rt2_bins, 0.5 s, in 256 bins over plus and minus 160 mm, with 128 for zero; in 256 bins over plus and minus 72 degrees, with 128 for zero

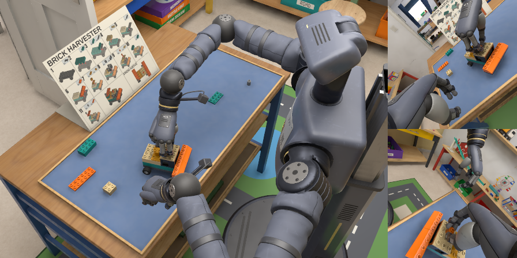R 462 53 865, 0 0 -100, 1 100 0, 6, tips 15 36 124, 23 55 125, 6 59 125, -10 43 56, -22 42 51. L 423 247 881, -1 0 -100, -90 43 0, 23, tips 15 -28 125, 23 -66 125, 6 -66 125, -10 -41 66, -21 -40 59. Base. Camera 191 772 1859, 17 -63 -76, -97 -25 0

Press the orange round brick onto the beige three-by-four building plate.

0 128 128 131 128 128 128 213 127 113 132 129 136 130 128 137 131 128 128 128 128 128 128 128 128 128 128 128 128 194 128 128 128 128 128 128 128 128 128 128 128 128 128 128 128 128 128 128
